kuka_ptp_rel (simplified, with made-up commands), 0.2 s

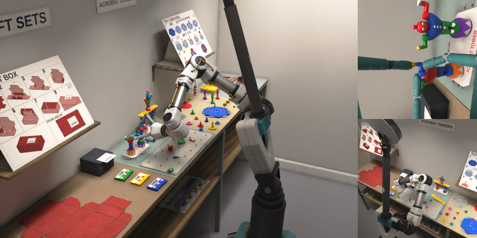R joints 142 -1 -115 109 -129 92 152, 699 71 112, 94 -16 -31, -19 50 -84, 20, tips 0 -16 167, 15 8 167, -14 8 167. Torso joints 128. Camera -229 1682 1002, 35 -84 -40, -92 -39 0

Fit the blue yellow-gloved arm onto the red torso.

PTP_REL {A1 -1.29, A2 0.27, A3 -0.40, A4 -0.41, A5 -2.95, A6 1.28, A7 4.81}
GRIP(5.2)
